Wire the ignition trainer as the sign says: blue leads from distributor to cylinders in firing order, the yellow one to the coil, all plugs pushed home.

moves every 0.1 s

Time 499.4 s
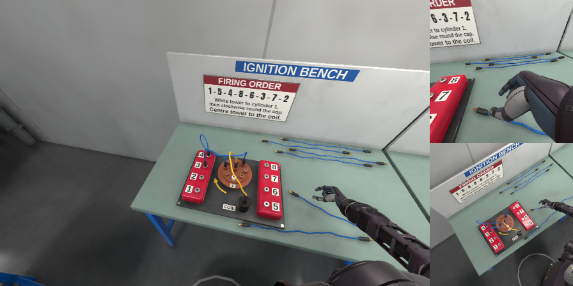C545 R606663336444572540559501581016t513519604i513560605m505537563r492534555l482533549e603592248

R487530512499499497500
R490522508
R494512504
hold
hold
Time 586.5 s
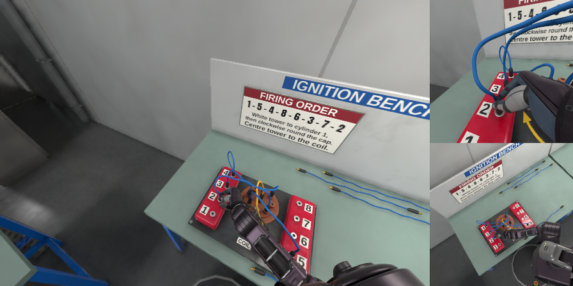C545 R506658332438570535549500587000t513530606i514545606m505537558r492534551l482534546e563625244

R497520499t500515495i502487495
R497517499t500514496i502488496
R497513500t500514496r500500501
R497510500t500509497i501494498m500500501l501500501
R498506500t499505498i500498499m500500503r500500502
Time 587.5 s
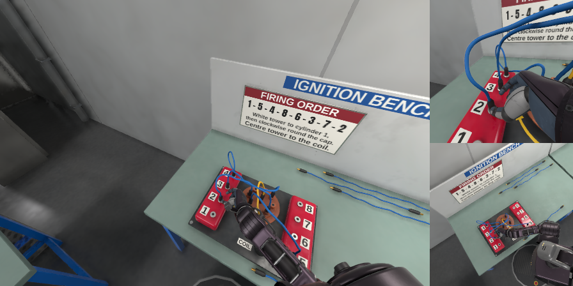C545 R511657329439572533549502587017t513519604i513562605m505537563r492534555l482533549e568622239

Ri500498501l500500501
hold
hold
Ri500499500
R499500498502502498500
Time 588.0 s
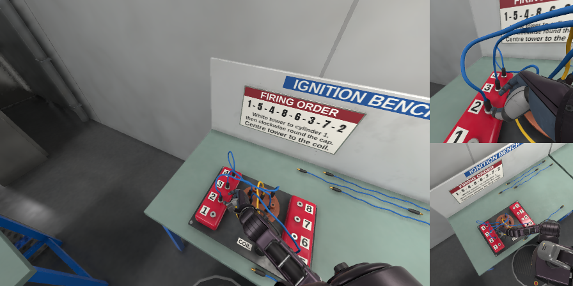C545 R513656327439572533549502587017t512518604i513560605m505537563r492534555l482533550e569622239

R498500494505506494500
R493498486505505493500
R486495475503499495500
R486495465499493499500e509492480
R491498457495490503500e523486480
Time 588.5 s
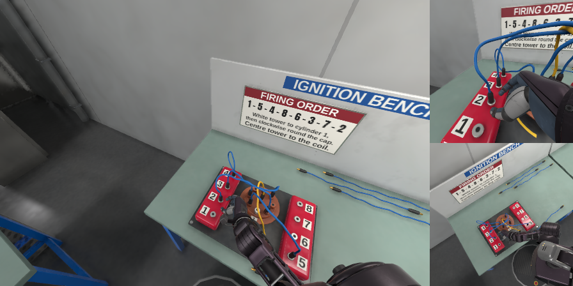C545 R510654319444574537550494587017t512518604i513560605m505537563r492534555l482533550e565623229

R497500463494492504500e524486485
R499500479496495502500e514492492
R498500494e505497498
Re501499501
hold
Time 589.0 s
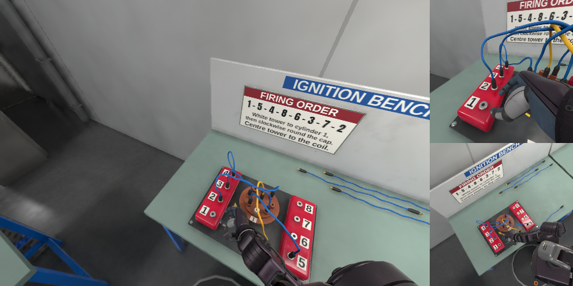C545 R508654309439574529543500590017t512518604i513560605m505537563r492534555l482533550e570619225

B500500499
B499504492
B496512480
B493522465
B491530452
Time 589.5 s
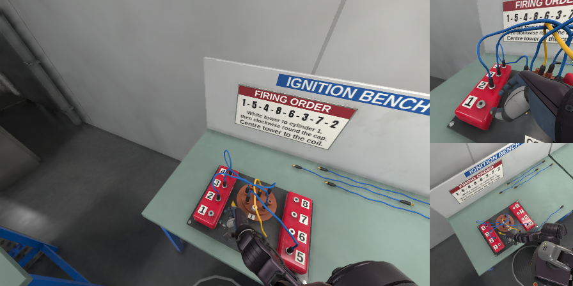C546 R508655308439574528543501590017t512518604i513560605m505537563r492534555l482533550e569619224

B490536440
B489541432
B489544427
B489545426
B489543428
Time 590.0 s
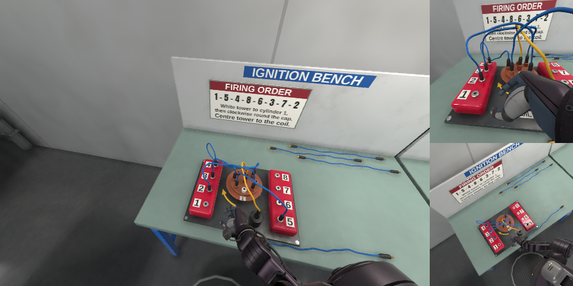C545 R508654309439574529543500590017t512518604i513560605m505537563r492534555l482533550e570619226

B489540432
B490536440
B492530450
B494522463
B496514477
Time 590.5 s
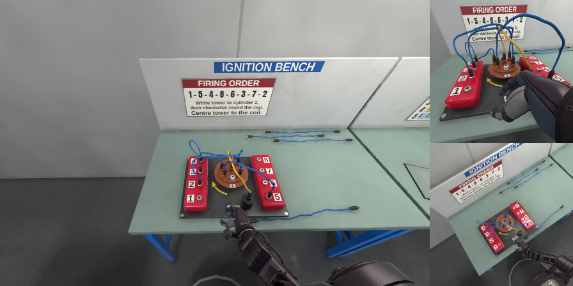C545 R509654309439574529543500590017t512518604i513560605m505537563r492534555l482533550e572619226

B498505491
hold
hold
hold
hold
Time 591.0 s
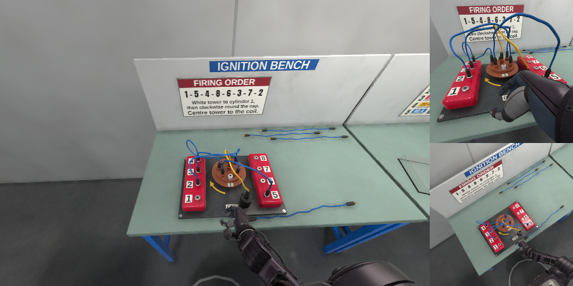C545 R508654309439574529543500590017t512518604i513560605m505537563r492534555l482533550e570619225

R499499500500499499500
R512497503501494498500
R527496506502488497500
R538498508501483498500
R542502510499481499500
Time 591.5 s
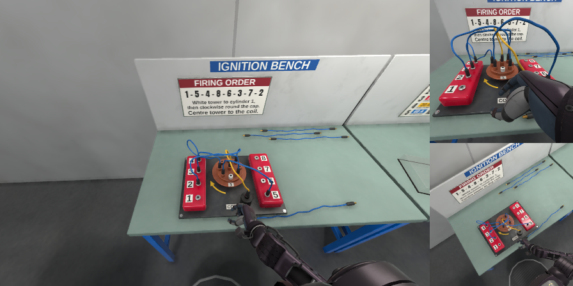C545 R517653310438575521530498595017t512518604i513560605m505537563r492534555l482533550e585612231

R544508512497481499500
R546511515496481499500
R547516515497482498500
R547519514499482496500
R541525510501483495500
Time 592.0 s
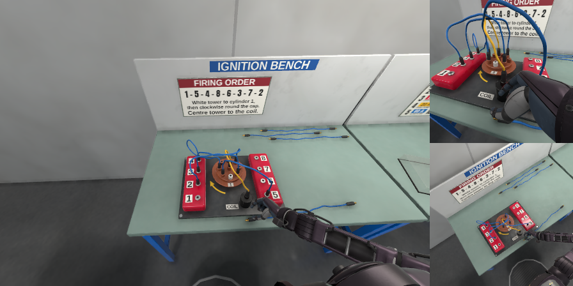C545 R537659315436577500502502600017t512518604i513560605m505537563r492534555l482533550e605589253

R532527507502485495500
R517527503502490496500
R504523501501494497500
R496514499
hold
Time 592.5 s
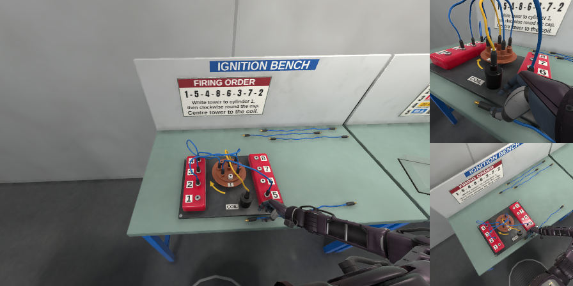C545 R548671317442581490483500599017t512518604i513560605m505537563r492534555l482533550e603588262

hold
R499500499
hold
R502495501
R508487502
R507490502
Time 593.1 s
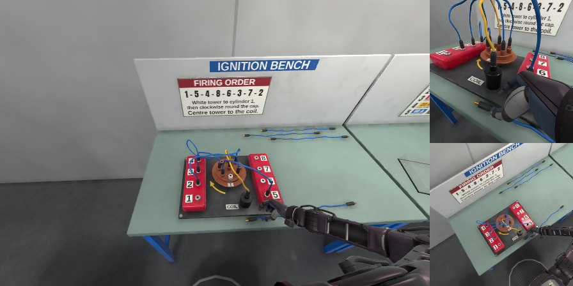C545 R549670318442581490483500599017t512518604i513560605m505537563r492534555l482533550e604586263

R499504500
R493513499
hold
hold
hold
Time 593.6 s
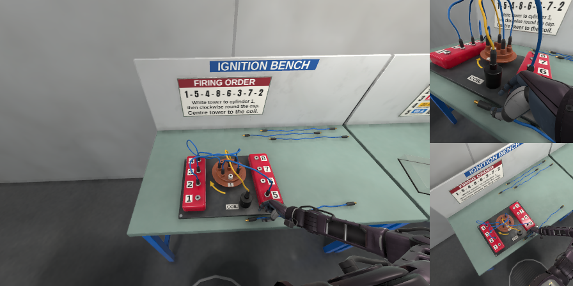C545 R548672318442581490483500599017t512518604i513560605m505537563r492534555l482533550e603588263

hold
hold
hold
R500499500
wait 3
R490505496499501500500t500502500i500496499
R482511493499502500500t501510498i501489497m500500498r500500499l500500499
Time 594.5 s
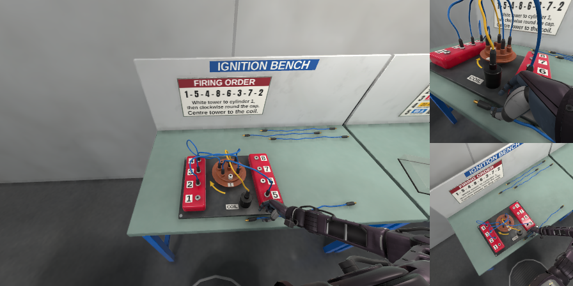C545 R548672318442581490483500599017t512519604i513560605m505537563r492534555l482533550e603589263

R480515492500502500500t500503500i500496500m500500499r499500500l501500500
R485516495500502500500t501511498i501490498m500500498r500500498l500500499
R491515497500501500500t500496501i500506501m500500501r500500501l500500501
R495512499r500500501
R498508497
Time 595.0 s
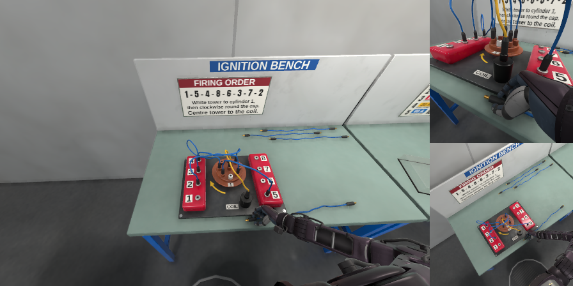C545 R542680315442581491486500599010t513523604i513555605m505537562r492534555l482533550e598597260

R499505495i499503501
R499505496
R499505498
Ri500499500
hold
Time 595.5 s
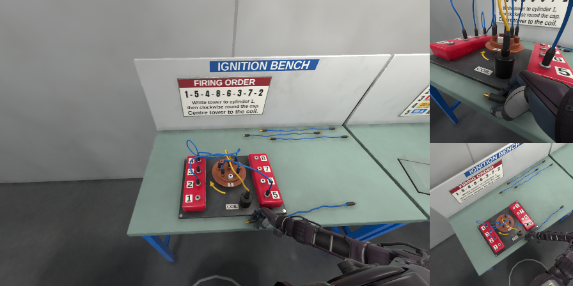C545 R541682314442581491486500599014t513520604i513558605m505537562r492534556l482533550e597598259

hold
Rt500504500i500495500
hold
Rt500504500i500494500
R499501500t499504500i500494500
Ri500494500
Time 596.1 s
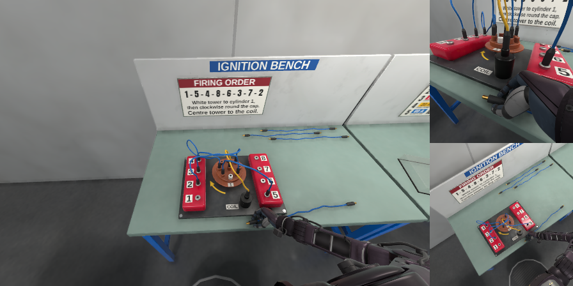C545 R542682314442581491486500599007t513525604i513553606m505537562r492534556l482533550e597598259

Rt500504500i501493499
Rt500504499i501493498
Rt501514496i502485494m500500498r500500498l501500498
Rt502522491i504477489m500500497
Rt503524490i505476488r500500497
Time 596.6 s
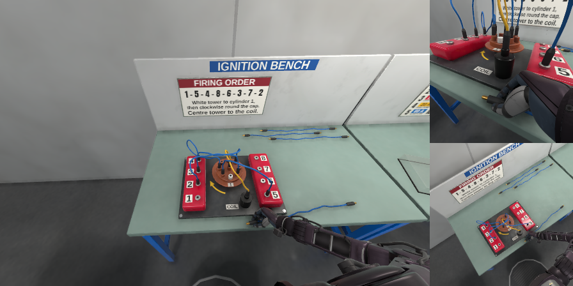C545 R542682314442581491486500599004t513526604i513549605m505537561r492534554l482533549e597598259

Rt502525489i505476488m500500497l500500498
Rr500500498
Rt502524490m500500497r500500498l500500498
hold
Rm500500497r500500498l501501498
hold
Rm500500498r500500498l500501498
hold
Rm500501498r500501498l500500498
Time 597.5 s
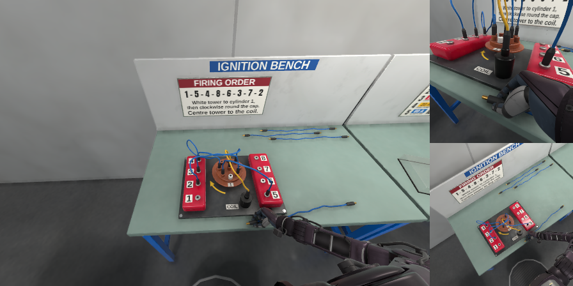C545 R542682314442581491486500599003t513527604i513549605m506538554r492534549l482534544e597598259

hold
hold
R497488500502500498500
R495476501504500495500r500501499l500501500
R490470502508500491500t502521492i504479491
R486473502511500487500t501514496i503486495e502502479
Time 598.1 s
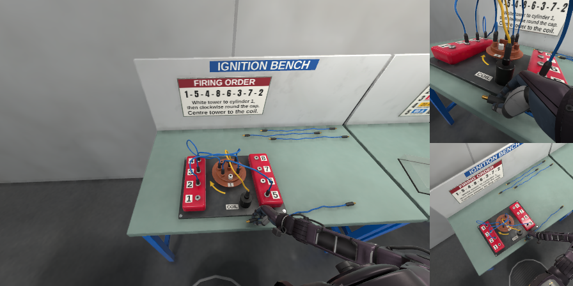C545 R540675314447585495486496599004t513527604i513549605m506538553r492535547l482535543e600596255

R483479503513500484500t500511497i502488496r499501499e496508481
R482483505513500483500
R481486506512499482500t501512496
R480488507510498481500
R478489508508498481500
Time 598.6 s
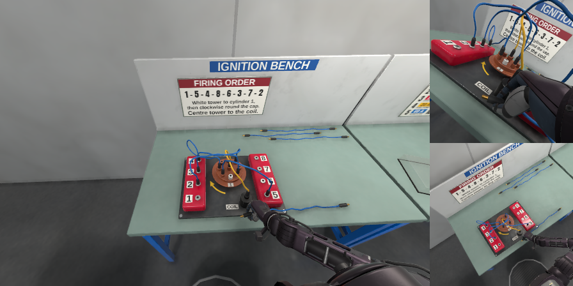C545 R533667317473595514481481596005t512526604i513550606m506538553r491536547l482535543e596602250

R477490509507498481500
R475491511506497480500
R473493513505497480500
R472496516506497480500
R471499518507497480500
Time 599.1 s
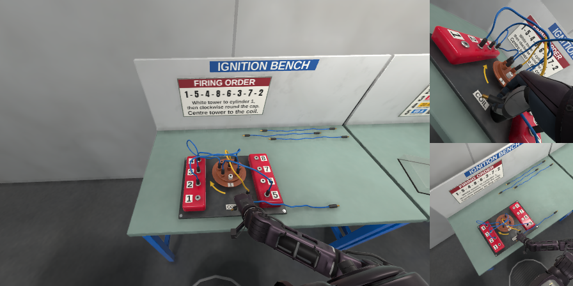C545 R522663323505597524470479593005t513526604i513550606m506538553r491536547l482535543e584612257

R472501521508496480500
R473502522509494481500
R478500524509492483500
R483498524509491484500
R490494524509489485500e491498522
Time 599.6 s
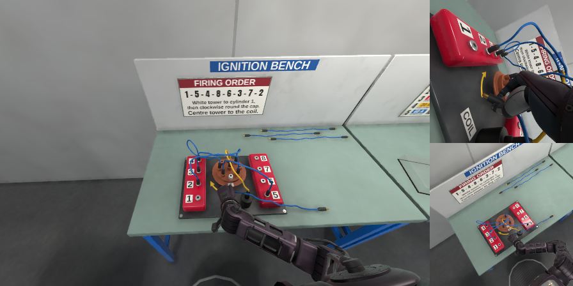C545 R512663335530587539454477586005t514526604i513549606m506538553r491536547l482535543e569619266

R495491523508487485500
R500487523507486486500
R503485523506485486500
R505484522505485487500
R507484521504484487500
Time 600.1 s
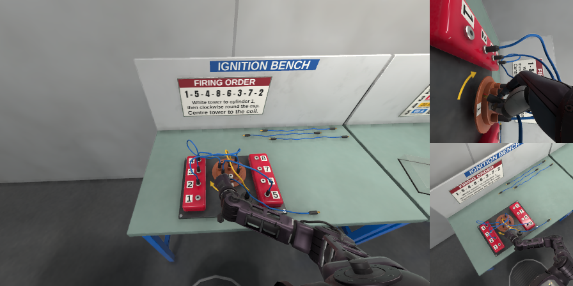C545 R512657347538573557430482569005t515526604i513549606m506538553r491536547l482535543e570614276

R509484520504484487500
R510485520504484487500
R510491518504486488500
R509497515503488490500
R506500509502492494500t498512496
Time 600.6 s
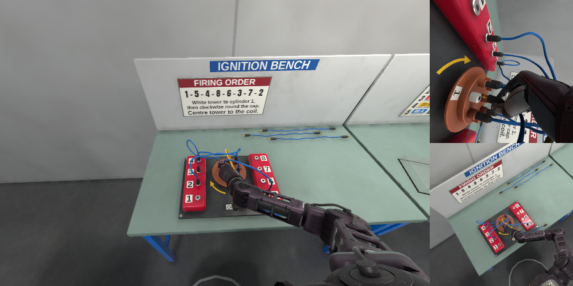C545 R516651356536561570414493550005t515526604i513550606m506538553r491536547l482535543e577606283

hold
hold
hold
hold
hold
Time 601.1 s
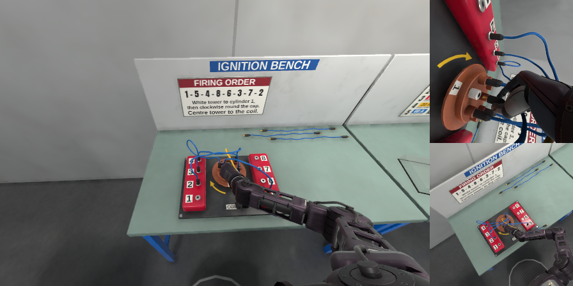C545 R517651357535559573411496546005t514526604i513550606m506538553r491536547l482535543e578605283

R498502499494500500500
R497503499489500500500
R498503500491500500500t498513496i502486495
R499503500t498516495i503484494
R499503500t498512496i502488495
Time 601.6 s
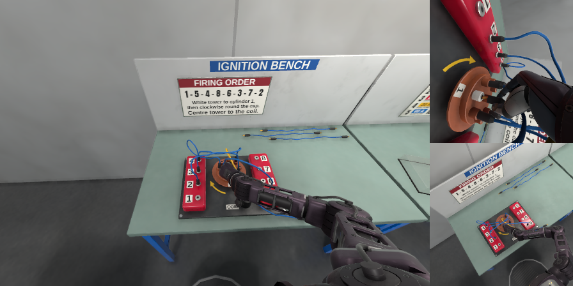C546 R517653357535566566411500546004t513526604i513549606m506538553r491536547l482535543e578603286

R499503499
R499503499i502488496
R499503499t500512496
Rt502512496i502486495
R500502500t503515495i503483493
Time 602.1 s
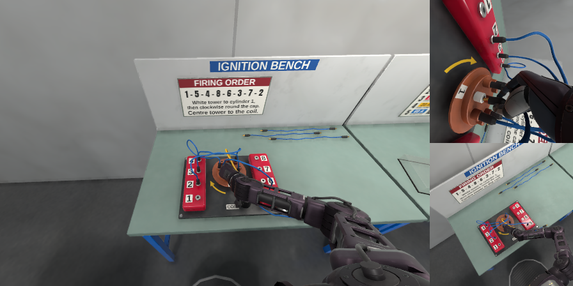C545 R517654357535566566411500546004t511527604i513550606m506538553r491536547l482535543e577604286

Rt504517494i504481492
Rt503520493i504479491
Rt504522491i505477489
R500500500t504524490i505475488
R499498500
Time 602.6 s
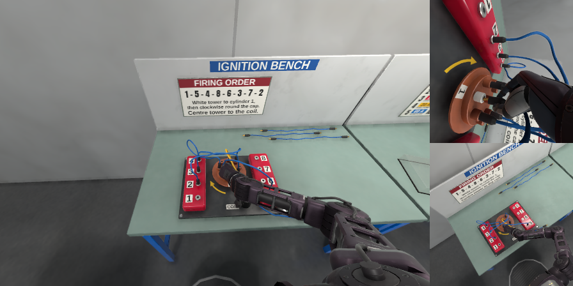C545 R517654357535566566411500546004t511527604i513549605m506538553r491536547l482535543e577603286

R498497500
Rt503521492i504477490
Rt502514496i503484494
R499498499t502512497i502487496
Ri501486495
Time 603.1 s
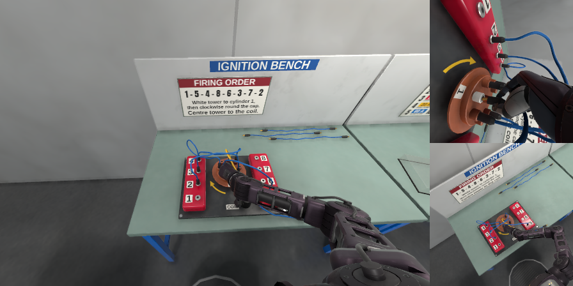C545 R516653357535566566411500546005t512526604i514549606m506538553r491536547l482535543e577603286

hold
hold
hold
R499500499
hold
R500499500497500501500
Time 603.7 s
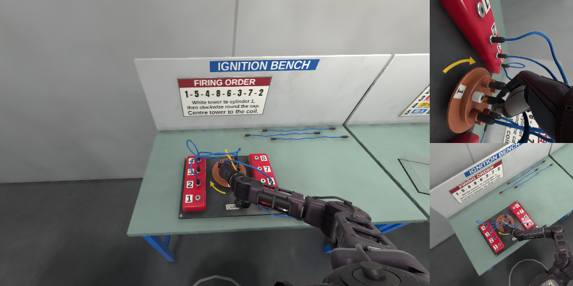C545 R516653357535566566411500546005t513526605i513549606m506538553r491536547l482535543e577603286

R501498501494500504500
R501498502493500504500
R501500501
R500502500498500501500
R499503499
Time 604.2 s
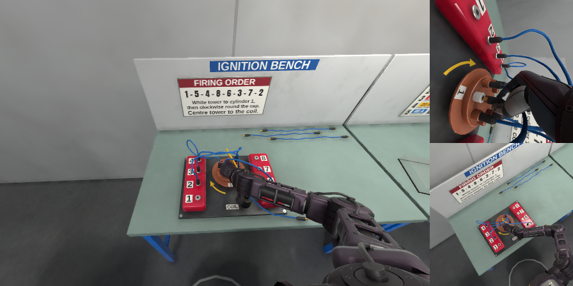C545 R517653358532573561411500546005t513526605i513549606m506538553r491536547l482535543e578601287

R499503499
R500504499t501515495i503485494
Rt501517494i503482493
Rt502520493i504480492
Rt503522492i504478490
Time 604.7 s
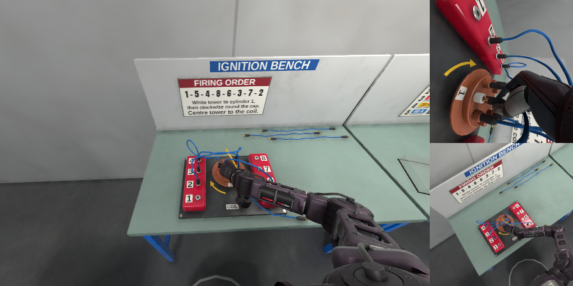C545 R517653358531573561411499546004t512526604i513549606m506538553r491536547l482535543e578601288

R500503500t503524490i505475488
Rt504526489i506473487
hold
R500500499
R499497499t504526489
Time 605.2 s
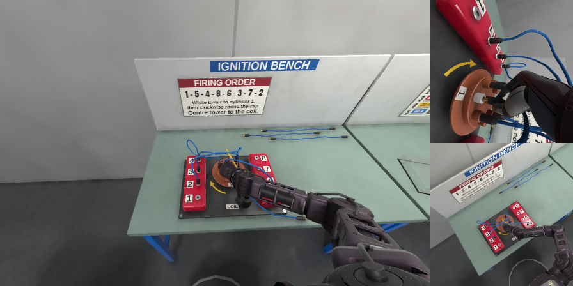C545 R517653357531573561411500546004t512526604i513549606m506538553r491536547l482535543e578601287

R499497500
R499497500t503524491i505476489
Rt501517495i503483493
Rt501514496i503485495
Rt501517495i503483494
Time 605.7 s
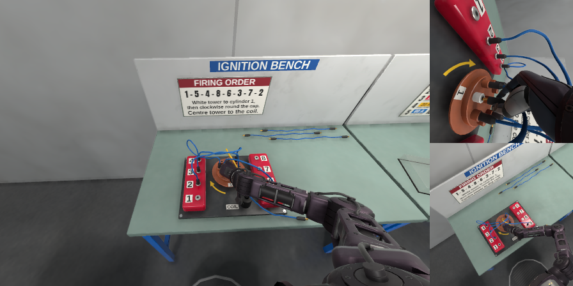C545 R517652357531573561411500546005t513526605i514549606m506538553r491536547l482535543e579601287

R499499499t502521493i504479491
R498498499t502524491i503476489
R498499499t503526489i505474487
R499500499t503528488i505472486
R499502499
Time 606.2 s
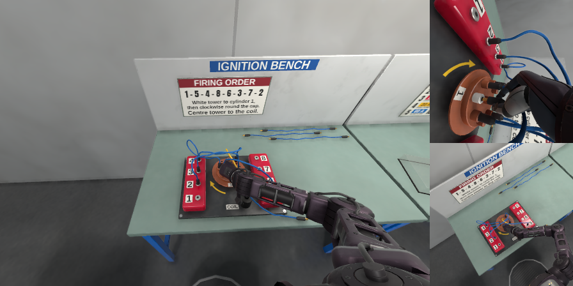C545 R517652357531573561411500546004t513526605i514548606m506538553r491536547l482535543e578601287

R499503499
R499503499t502521493i504478491
R500503499t501515496i502485495
Ri503484494
hold
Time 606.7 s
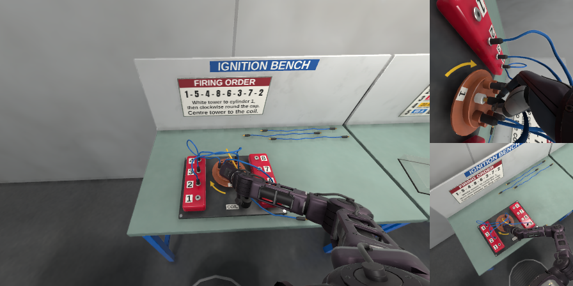C545 R517654357532573561411500546005t512526605i514549607m506538553r491536547l482535543e578602287

R499501500t502519494i503481493
Rt502521492i503479491
Rt502524491i502476489
Rt503526490i502474488
Rt504528489i504472486
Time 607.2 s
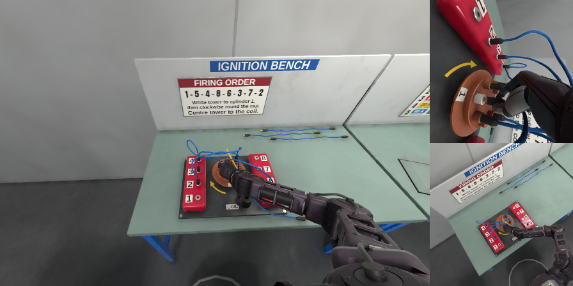C545 R516654357531573561411500546004t512526605i514548607m506538553r491536547l482535543e578602287

Rt504529488i505471485
R500501500t505532486i507468483
R501503499t506536482i508465479
R502505499i508464478
R502507499t506536481e501500500
